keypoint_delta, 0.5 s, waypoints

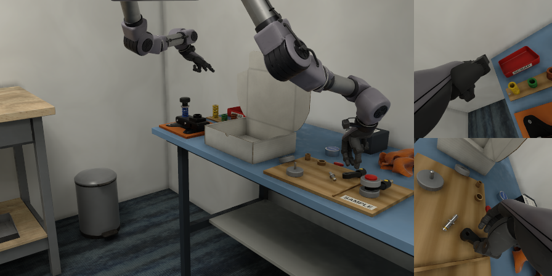R 458 482 1261, 10 99 -12, -15 13 98, 28, tips 15 26 124, 22 68 125, 5 69 125, -11 40 65, -27 38 59. L -48 336 2034, 0 100 0, -69 0 -73, 0, tips 55 -91 68, 30 -143 97, 5 -40 64, -20 -145 97, -44 -122 85. Base. Camera 1342, 0 30 95, 100 1 0

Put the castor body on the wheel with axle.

R501529499501498496500500505t500498501i500501501m500500501r500500501l500500501 L500500500t500500500i500500498m500500500r500500500l500500500 B500500500
